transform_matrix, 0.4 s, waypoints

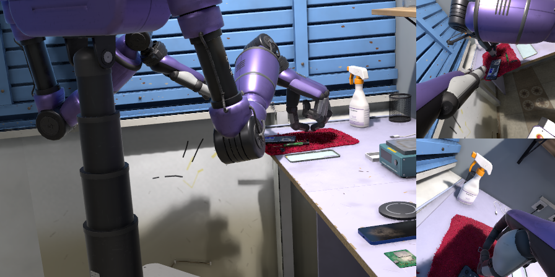R 621 -375 38, 3 0 -100, 56 -83 1, 0, tips 29 72 195, 31 99 198, 12 78 112, -17 74 101, -38 72 92. L 340 -68 109, -5 2 -100, -93 36 5, 52, tips 97 -182 130, 47 -251 169, 8 -268 178, -31 -254 171, -70 -215 149. Camera -1068 -1310 526, 75 62 -25, 62 -78 -7
right matrix: 0.829 0.558 0.031 0.621 0.558 -0.830 0.004 -0.375 0.028 0.014 -1.000 0.038; gripper: 0.000; thumb: 0.029 0.072 0.195; index: 0.031 0.099 0.198; middle: 0.012 0.078 0.112; ring: -0.017 0.074 0.101; little: -0.038 0.072 0.092
left matrix: -0.360 -0.932 -0.050 0.340 -0.933 0.360 0.015 -0.068 0.004 0.052 -0.999 0.109; gripper: 0.052; thumb: 0.097 -0.182 0.130; index: 0.047 -0.251 0.169; middle: 0.008 -0.268 0.178; ring: -0.031 -0.254 0.171; little: -0.070 -0.215 0.149

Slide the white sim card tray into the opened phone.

right matrix: 0.626 0.779 0.038 0.625 0.778 -0.627 0.029 -0.366 0.047 0.012 -0.999 0.038; thumb: 0.029 0.075 0.194; index: 0.031 0.096 0.197; middle: 0.012 0.078 0.113; ring: -0.018 0.074 0.100; little: -0.037 0.072 0.092
left matrix: -0.360 -0.932 -0.050 0.340 -0.933 0.359 0.016 -0.068 0.003 0.052 -0.999 0.109; thumb: 0.098 -0.182 0.130; ring: -0.031 -0.253 0.171; little: -0.070 -0.215 0.148
